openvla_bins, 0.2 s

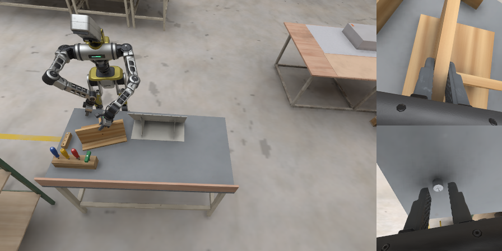R -835 -102 1755, -50 58 64, 18 79 -58, 26. L -631 15 1523, -64 60 47, -32 -77 55, 16. Base. Camera 1437, 10 -60 -79

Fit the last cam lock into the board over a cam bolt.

128 128 128 128 128 128 60 128 128 128 128 128 128 2 128 128 128
